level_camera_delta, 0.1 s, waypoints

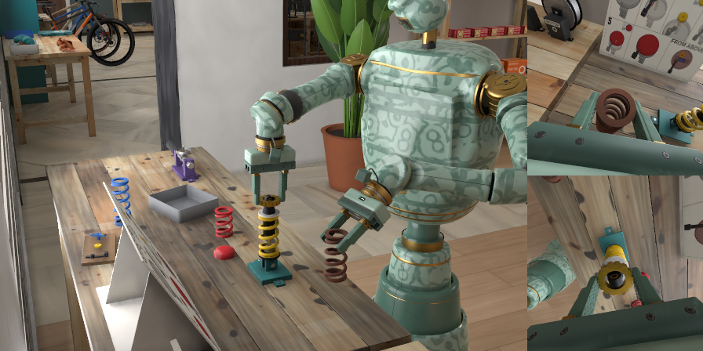R 10 542 1378, -2 100 1, -94 -1 -35, 52. L 147 578 1213, -69 60 -40, -50 1 87, 51. Base. Camera 745, 0 33 94, 100 1 0

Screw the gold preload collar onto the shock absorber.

R500511500500501500490 L500500500500500500490
